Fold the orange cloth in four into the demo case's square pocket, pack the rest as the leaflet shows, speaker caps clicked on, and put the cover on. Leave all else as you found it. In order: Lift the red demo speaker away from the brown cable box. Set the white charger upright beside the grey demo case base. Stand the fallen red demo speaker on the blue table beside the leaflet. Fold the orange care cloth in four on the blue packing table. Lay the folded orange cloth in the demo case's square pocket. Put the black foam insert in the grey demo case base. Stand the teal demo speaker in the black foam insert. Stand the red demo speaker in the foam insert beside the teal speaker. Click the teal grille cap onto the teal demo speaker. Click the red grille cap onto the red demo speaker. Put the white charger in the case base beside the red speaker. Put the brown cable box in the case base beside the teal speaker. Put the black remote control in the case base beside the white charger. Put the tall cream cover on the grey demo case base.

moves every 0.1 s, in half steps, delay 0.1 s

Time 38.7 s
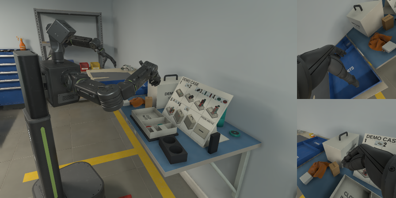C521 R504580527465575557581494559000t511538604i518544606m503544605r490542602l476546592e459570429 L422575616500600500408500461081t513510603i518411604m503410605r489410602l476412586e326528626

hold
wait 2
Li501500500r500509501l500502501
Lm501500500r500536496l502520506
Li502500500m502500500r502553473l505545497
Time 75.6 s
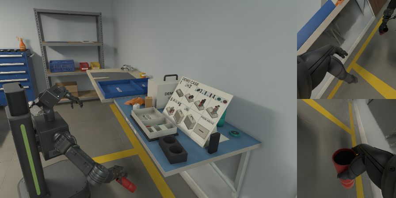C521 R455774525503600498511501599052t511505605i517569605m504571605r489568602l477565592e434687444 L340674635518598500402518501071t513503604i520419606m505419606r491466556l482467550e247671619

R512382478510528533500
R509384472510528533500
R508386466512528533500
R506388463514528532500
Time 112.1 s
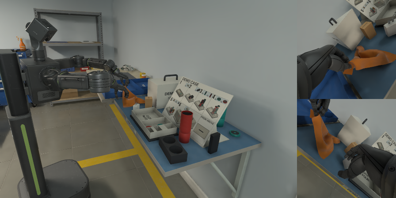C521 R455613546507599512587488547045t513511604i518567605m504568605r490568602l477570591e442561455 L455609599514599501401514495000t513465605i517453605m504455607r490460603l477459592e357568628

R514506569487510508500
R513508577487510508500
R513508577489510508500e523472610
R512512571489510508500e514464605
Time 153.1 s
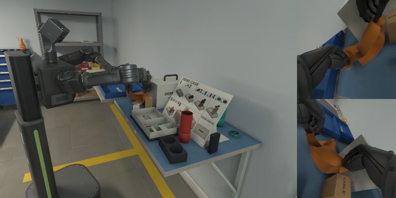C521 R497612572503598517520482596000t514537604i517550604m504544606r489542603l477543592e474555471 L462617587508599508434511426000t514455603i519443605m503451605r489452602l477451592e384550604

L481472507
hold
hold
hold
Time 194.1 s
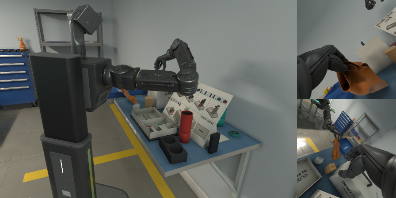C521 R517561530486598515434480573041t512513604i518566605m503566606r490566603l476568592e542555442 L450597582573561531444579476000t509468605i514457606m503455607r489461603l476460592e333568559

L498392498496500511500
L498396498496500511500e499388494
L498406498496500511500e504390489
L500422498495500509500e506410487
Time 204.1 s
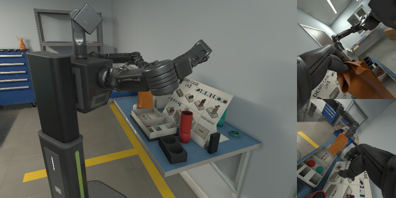C521 R536559470492598518458480588041t512513604i518566605m503566606r490566603l476568592e508536386 L493569533524579443469562572000t509468605i514457605m503455606r489461603l476460592e404554574

hold
hold
hold
hold
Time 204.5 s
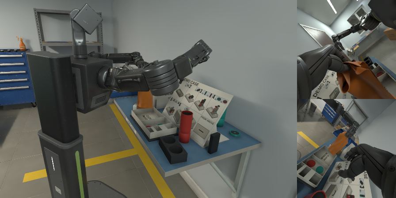C521 R536559470492598518458480588041t512513604i518566605m503566606r490566603l476568592e508536386 L493569533524579443469562572000t509468605i514457605m503455606r489461603l476460592e404554574

hold
hold
hold
hold
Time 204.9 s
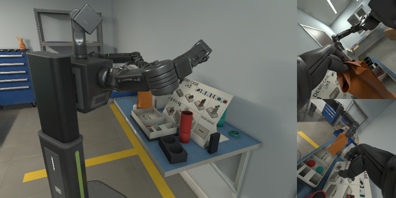C521 R536559470492598518458480588041t512513604i518566605m503566606r490566603l476568592e508536386 L493569533524579443469562572000t509468605i514457605m503455606r489461603l476460592e404554574

hold
hold
hold
hold
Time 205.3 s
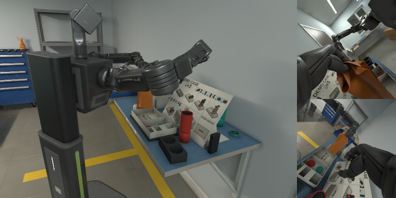C521 R536559470492598518458480588041t512513604i518566605m503566606r490566603l476568592e508536386 L493569533524579443469562572000t509468605i514457605m503455606r489461603l476460592e404554574

hold
hold
hold
hold
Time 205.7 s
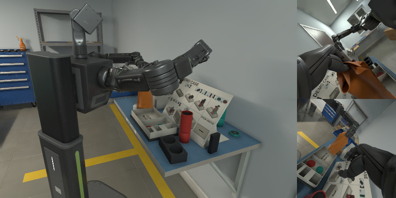C521 R536559470492598518458480588041t512513604i518566605m503566606r490566603l476568592e508536386 L493569533524579443469562572000t509468605i514457605m503455606r489461603l476460592e404554574

L495502497502494500500
L495504495502488500500
L493506493502484502500
L493506493502484502500
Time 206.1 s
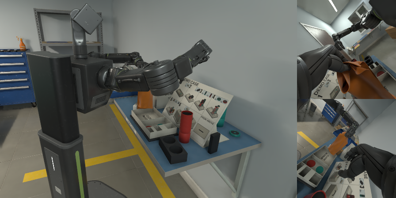C521 R536559470492598518458480588041t512513604i518566605m503566606r490566603l476568592e508536386 L493570533526579445466561571000t509468605i514457606m503455606r489461603l476460592e403554574

L493506493502482502500
L494508491504482499500
L495516493504482501500
L494528491507486503500
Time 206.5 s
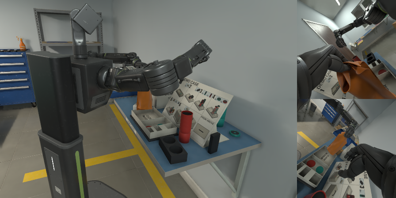C521 R536559470492598518458480588041t512513604i518566605m503566606r490566603l476568592e508536386 L493572531531580449458560568000t509468605i514457606m503455606r489461603l476460592e398553576

L497542492509490505500
L500554488509496505500
L508560476511504504500
L514562463511508506500
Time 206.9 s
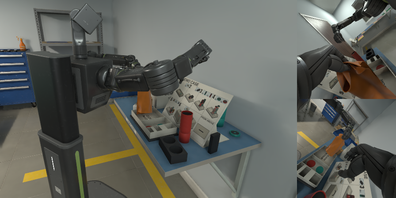C521 R536559470492598518458480588041t512513604i518566605m503566606r490566603l476568592e508536386 L493579530532583455453555569000t509468605i514457606m503455607r489461603l476460592e397553576

L518558452511510506500
L520556448509512507500
L519554446509512505500
L519556446509512505500
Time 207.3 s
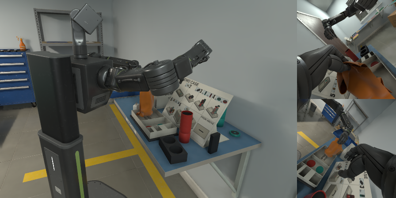C521 R536559470492598518458480588041t512513604i518566605m503566606r490566603l476568592e508536386 L496590522525587458456549575000t509468605i514457606m503455607r489461603l476460592e404555574

L519554444511512504500
L521554446511512504500
L521552446511510504500
L520550448511508504500
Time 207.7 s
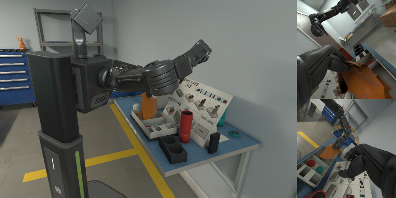C521 R536559470492598518458480588041t512513604i518566605m503566606r490566603l476568592e508536386 L501601512519590462460543581000t509468605i514457606m503455607r489461603l476460592e416558568

L520548448511506504500
L518546450511506504500e547516464
L518544450511506504500e544524462
L516540453511504504500e540532463
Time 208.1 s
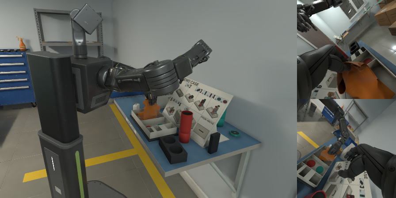C521 R536559470492598518458480588041t512513604i518566605m503566606r490566603l476568592e508536386 L504609504515593466462537585000t509468605i514457606m503455607r489461603l476460592e422560564

L515534459511502502500e535532466
L512528465509502503500e524530472
L507518479e517518481
Le507510491
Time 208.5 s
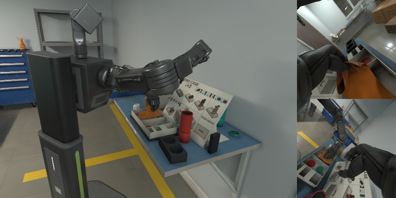C521 R536559470492598518458480588041t512513604i518566605m503566606r490566603l476568592e508536386 L507615498512595471463531588000t508468605i514457606m503455607r489461603l476460592e428565558

hold
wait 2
L498498498
L495492505500500498500
L489482518495498497500e482510515
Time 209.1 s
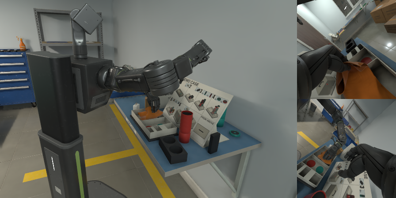C521 R536559470492598518458480588041t512513604i518566605m503566606r490566603l476568592e508536386 L508616497512595472463531588000t508468605i514457606m503455607r489461603l476460592e429566557

L480470536493496495500e468520528
L474460549489496496500e453520536
L469452556489494496500e452510539
L471448558489494496500
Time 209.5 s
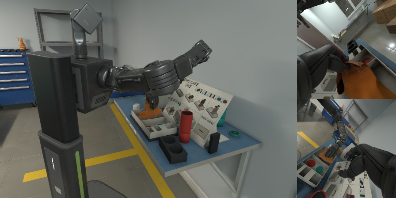C521 R536559470492598518458480588041t512513604i518566605m503566606r490566603l476568592e508536386 L505612502515594469462535586000t508468605i514457606m503455607r489461603l476460592e424568561

L471446556489494494500
L473444553489492494500
L474442551489492494500
L474438551489490496500
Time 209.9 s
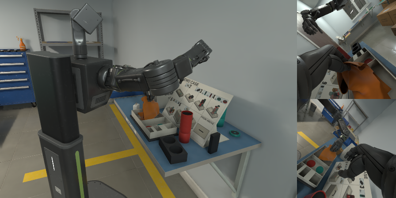C521 R536559470492598518458480588041t512513604i518566605m503566606r490566603l476568592e508536386 L500601513520591463460542581000t508468605i514457606m503455607r489461603l476460592e412567569

L476438551489490496500
L476438549489490496500
L477438546489490496500
L477438544491490495500
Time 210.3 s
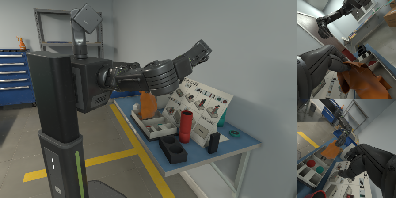C521 R536559470492598518458480588041t512513604i518566605m503566606r490566603l476568592e508536386 L496590521525587458456549576000t508468605i514457606m503455607r489461603l476460592e404565573

L480440540491490495500
L483444533493490495500
L486450525495492497500
L489456518496494499500
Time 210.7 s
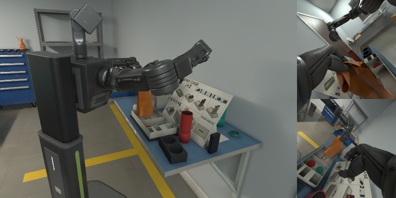C521 R536559470492598518458480588041t512513604i518566605m503566606r490566603l476568592e508536386 L494580528530585456453553571000t508468605i514457606m503455607r489461603l476460592e398562576

L492468512498496498500
hold
L496492503
hold
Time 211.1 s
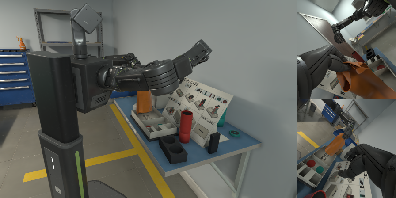C521 R536559470492598518458480588041t512513604i518566605m503566606r490566603l476568592e508536386 L493575530532584456452555569000t509468605i514457606m503455607r489461603l476460592e397560576

L496498499
hold
hold
hold
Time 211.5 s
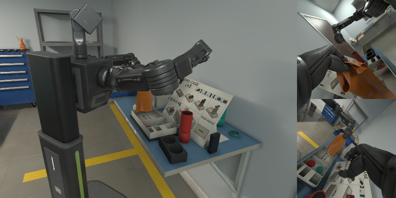C521 R536559470492598518458480588041t512513604i518566605m503566606r490566603l476568592e508536386 L493575530532584456452555569000t509468605i514457606m503455607r489461603l476460592e397560576

hold
hold
hold
hold
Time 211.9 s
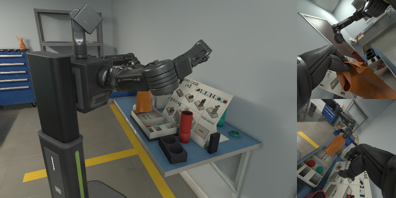C521 R536559470492598518458480588041t512513604i518566605m503566606r490566603l476568592e508536386 L493575530532584456452555569000t509468605i514457606m503455607r489461603l476460592e397560576

hold
hold
hold
hold
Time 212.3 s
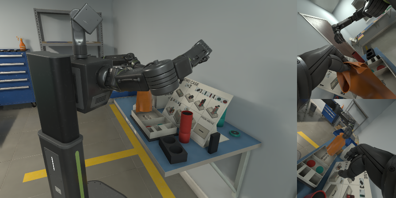C521 R536559470492598518458480588041t512513604i518566605m503566606r490566603l476568592e508536386 L493575530532584456452555569000t509468605i514457606m503455607r489461603l476460592e397560576

hold
hold
hold
hold
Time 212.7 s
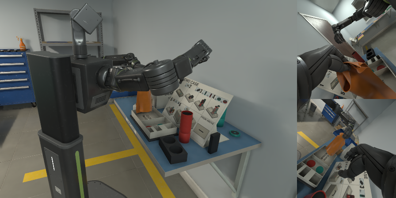C521 R536559470492598518458480588041t512513604i518566605m503566606r490566603l476568592e508536386 L493575530532584456452555569000t509468605i514457606m503455607r489461603l476460592e397560576

hold
hold
hold
L496500513500504500500
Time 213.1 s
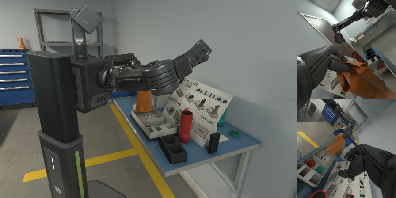C521 R536559470492598518458480588041t512513604i518566605m503566606r490566603l476568592e508536386 L493575530532584456452555569000t509468605i514457606m503455607r489461603l476460592e397560576

L493504528500508500500
L492510538500510500500
L492516536500510500500
L494526523500508502500
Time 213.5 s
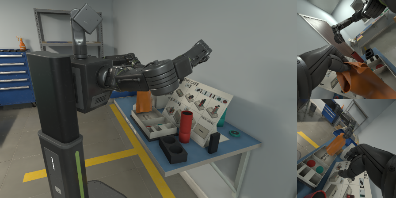C521 R536559470492598518458480588041t512513604i518566605m503566606r490566603l476568592e508536386 L492576534530584455454555570000t509468605i514457606m503455607r489461603l476460592e397561576

L497534507
L504538485
L509536468502502502500
L513532455504502501500
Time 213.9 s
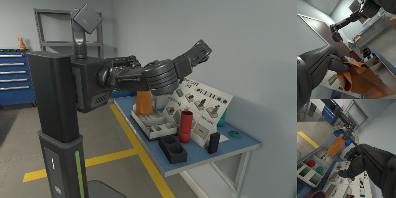C521 R536559470492598518458480588041t512513604i518566605m503566606r490566603l476568592e508536386 L492582535528584453456554572000t508468605i514457606m503455607r489461603l476460592e399565575

L516532451507504503500
L519534446507504503500
L521538442507506503500
L522542439509506503500
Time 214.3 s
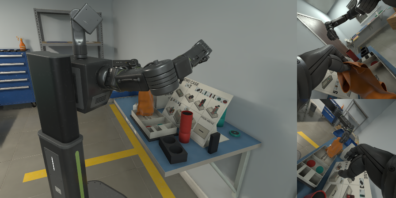C521 R536559470492598518458480588041t512513604i518566605m503566606r490566603l476568592e508536386 L495587528525586455457551574000t508468605i514457606m503455607r489461603l476460592e403565574

L522546439509506503500
L522548439511506504500
L522550437509508505500
L522548437511508504500
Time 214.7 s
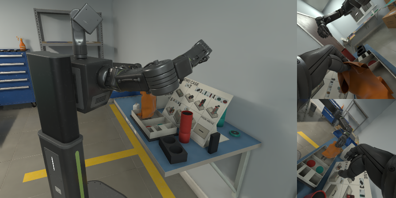C521 R536559470492598518458480588041t512513604i518566605m503566606r490566603l476568592e508536386 L500596518522588459459547578000t508468605i514457606m503455607r489461603l476460592e410567570

L520546440509506505500
L521542442511504504500
L521540442509504503500
L519538442511504502500
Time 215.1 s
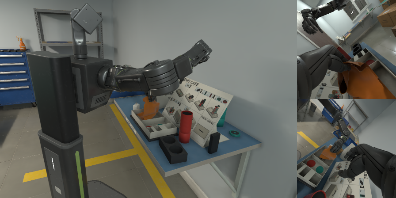C521 R536559470492598518458480588041t512513604i518566605m503566606r490566603l476568592e508536386 L504605506516592464461540583000t508468605i514457606m503455607r489461603l476460592e421568563

L519536444509504503500
L519534446509504503500e538514461
L520534448509502503500e539524457
L516530453509502503500e532524460
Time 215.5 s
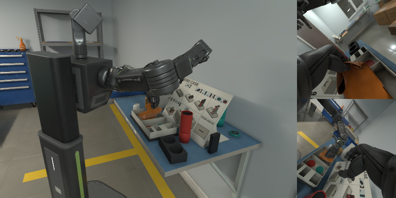C521 R536559470492598518458480588041t512513604i518566605m503566606r490566603l476568592e508536386 L508611498514594467462535585000t508468605i514457606m503455607r489461603l476460592e426569559

L512524462e529522465
L506514475504502501500e516514477
hold
hold
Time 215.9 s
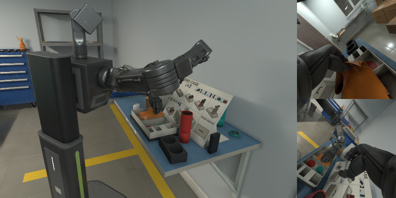C521 R536559470492598518458480588041t512513604i518566605m503566606r490566603l476568592e508536386 L511616491512595471463531587000t509468605i514457606m503455607r489461603l476460592e431573553

hold
L496486499502500500500
L494474499504500499500
L494466501506500501500
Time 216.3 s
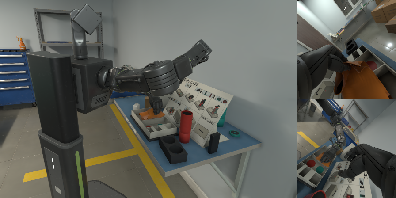C521 R536559470492598518458480588041t512513604i518566605m503566606r490566603l476568592e508536386 L511615491512595472463530588000t509468605i514457606m503455607r489461603l476460592e431573552

L492462501506500501500
L492462501506500501500
L492462501506500501500
L492464501
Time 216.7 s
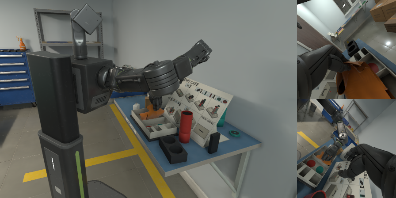C521 R536559470492598518458480588041t512513604i518566605m503566606r490566603l476568592e508536386 L510609491511596475463527589000t509468605i514457606m503455607r489461603l476460592e432567554

L494468501504500501500
L494478501
hold
hold
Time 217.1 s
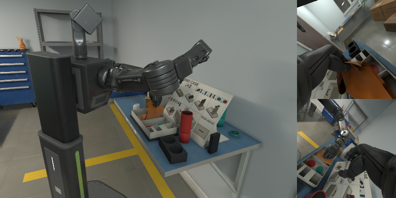C521 R536559470492598518458480588041t512513604i518566605m503566606r490566603l476568592e508536386 L509604491510597478462524589000t508468605i514457606m503455607r489461603l476460592e432562555

hold
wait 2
L499512492502500502500
L502528486
L503540479504500501500e513530480
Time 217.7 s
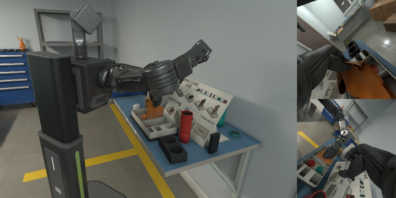C521 R536559470492598518458480588041t512513604i518566605m503566606r490566603l476568592e508536386 L510606490509597478462523589000t508468605i514457606m503455607r489461603l476460592e432563554

L504544477504500501500e514540475
L504544475e512538476
L506542473502498502500e515538471
L507538470502500502500e513538469
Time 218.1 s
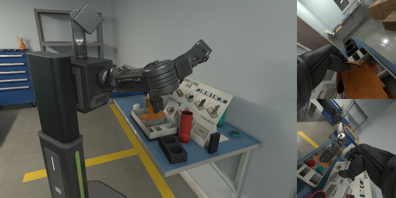C521 R536559470492598518458480588041t512513604i518566605m503566606r490566603l476568592e508536386 L511614486508598480462521590000t508468605i514457606m503455607r489461603l476460592e435569550

L509532468e517532467
L508526466e517524467
L510524466e516524465
L509520468e513524467
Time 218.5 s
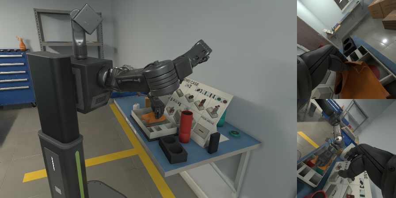C521 R536559470492598518458480588041t512513604i518566605m503566606r490566603l476568592e508536386 L513619482508598481462521590000t508468605i514457606m503455607r489461603l476460592e437573546

L507518472e511526470
L505510481e507518479
hold
hold
